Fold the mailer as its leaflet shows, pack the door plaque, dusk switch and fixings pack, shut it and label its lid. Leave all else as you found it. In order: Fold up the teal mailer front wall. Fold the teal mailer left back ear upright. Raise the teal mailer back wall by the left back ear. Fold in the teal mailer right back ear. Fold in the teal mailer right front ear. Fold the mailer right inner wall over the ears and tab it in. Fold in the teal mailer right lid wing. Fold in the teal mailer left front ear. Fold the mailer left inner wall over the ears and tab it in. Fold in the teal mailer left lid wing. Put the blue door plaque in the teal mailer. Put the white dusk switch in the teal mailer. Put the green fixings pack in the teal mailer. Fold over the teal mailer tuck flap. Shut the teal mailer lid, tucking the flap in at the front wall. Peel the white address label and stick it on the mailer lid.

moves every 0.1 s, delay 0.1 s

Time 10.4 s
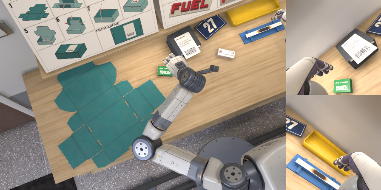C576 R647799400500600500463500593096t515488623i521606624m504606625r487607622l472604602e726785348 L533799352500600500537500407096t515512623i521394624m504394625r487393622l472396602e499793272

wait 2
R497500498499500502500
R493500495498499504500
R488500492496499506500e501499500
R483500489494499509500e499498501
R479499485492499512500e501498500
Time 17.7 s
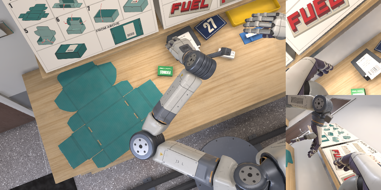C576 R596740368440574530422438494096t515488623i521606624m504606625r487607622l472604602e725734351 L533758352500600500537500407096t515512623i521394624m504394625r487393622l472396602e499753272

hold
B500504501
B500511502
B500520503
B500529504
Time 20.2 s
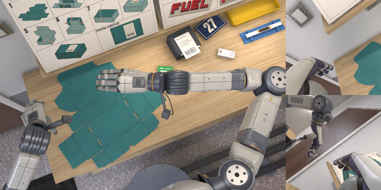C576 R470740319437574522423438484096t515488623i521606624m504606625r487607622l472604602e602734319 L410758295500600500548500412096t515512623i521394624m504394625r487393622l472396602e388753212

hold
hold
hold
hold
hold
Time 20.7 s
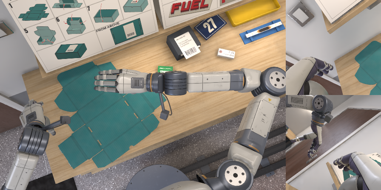C576 R470740319436574522423438484096t515488623i521606624m504606625r487607622l472604602e599734318 L410758295500600500548500412096t515512623i521394624m504394625r487393622l472396602e386753211

hold
hold
hold
R502519508498499496500 L501515501501507500500
R503538515497498491500 L501530502502514500500
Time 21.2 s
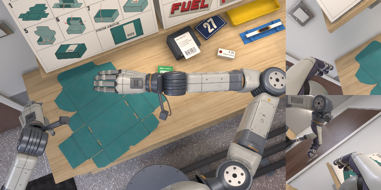C576 R470740319436574522423438484096t515488623i521606624m504606625r487607622l472604602e599734318 L409758295500600500548500412096t515512623i521394624m504394625r487393622l472396602e386753211

R503549520496498489500 L501538502502517500500
R504549520496498489500 L501538503503518500500
R504548520495498489500 L501538503503518500500
R505549520496498488500 L502538503503518500500
R504549520496498488500 L502538502503518500500
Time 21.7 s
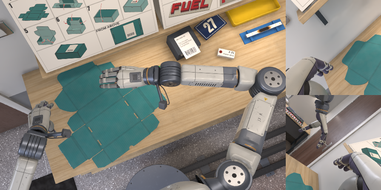C576 R472764328451586514413453485096t515488623i521606624m504606625r487607622l472604602e598736318 L410777296500600504519504402096t515512623i521394624m504394625r487393622l472396602e386760200

R504550520496498488500 L502538502503518500500
R504549520496498489500 L501539503503518500500
R504549520496498489500e484511504 L501538503503518500500
R504549520496498489500 L501538503503517500500
R504548520496498489500 L501538503502517500500
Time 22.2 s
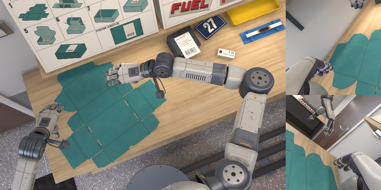C576 R475790338468595506406470485096t515488623i521606624m504606625r487607622l472604602e592742320 L411796298502600508488508401096t515512623i521394624m504394625r487393622l472396602e388764192

R504549520496498489500 L502538503502518500500
R504549520496498489500 L502538503503518500500
R503550516497499490500e475515502 L501540502503514500500
R502547512498499493500e478515500 L500539501502510500500
R502531506499499496500 L501527500501506500500
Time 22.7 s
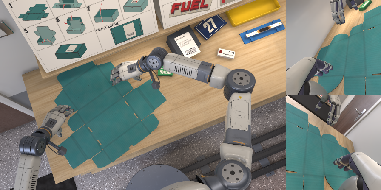C576 R477815346486599498402486483096t515488623i521606624m504606625r487607622l472604602e580750321 L412815299505599511461512409096t515512623i521394624m504394625r487393622l472396602e391769191

R501512502
L501501500
hold
L500500500
R500505502 L499505502
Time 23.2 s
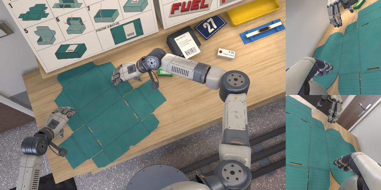C576 R477820347488599498402488482096t515488623i521606624m504606625r487607622l472604602e576753321 L412820299505599512458513410096t515512623i521394624m504394625r487393622l472396602e392771192

R500514504 L499514504
R500521504 L500520504
R500522502 L500521502
R500515501 L500516501
R500507500 L500508500
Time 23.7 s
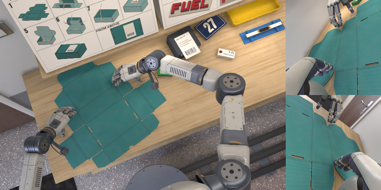C576 R477828349488599497402488482096t515488623i521606624m504606625r487607622l472604602e574757320 L412828300505599511458512410096t515512623i521394624m504394625r487393622l472396602e394774193

hold
hold
hold
R500503500 L500502500
R500504500 L500504500
R500504500
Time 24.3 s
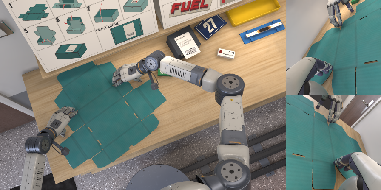C576 R477829349488599498402488482096t515487623i521606624m504606625r487607622l472604602e573758319 L412829300505599511458512410096t515512623i521394624m504394625r487393622l472396602e395774193

hold
hold
R504502496 L503501495t501500500
R508500490 L506499491
R511500485500501501500t501501500 L505499493500501500500
